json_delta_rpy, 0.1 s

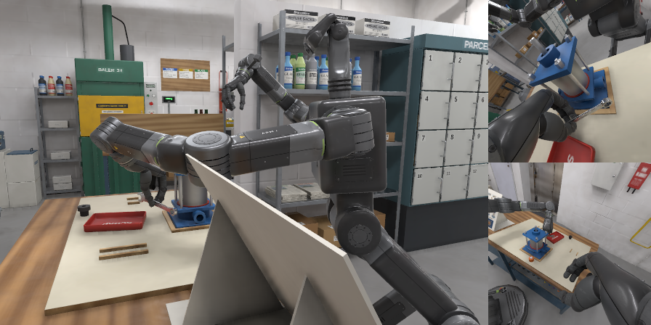R 360 -334 343, -22 30 -93, 82 57 0, 24, tips 15 27 124, 24 66 126, 6 67 125, -10 40 66, -21 39 59. L 536 130 81, -2 -3 -100, 55 84 -3, 0, tips 15 -41 124, 24 -55 125, 6 -55 124, -10 -42 56, -22 -42 51. Base. Camera 198 1030 343, 9 -98 -16, -100 -10 1

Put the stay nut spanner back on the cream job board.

{"left": {"position": {"x": 0.2, "y": 0.5, "z": 4.0}}}
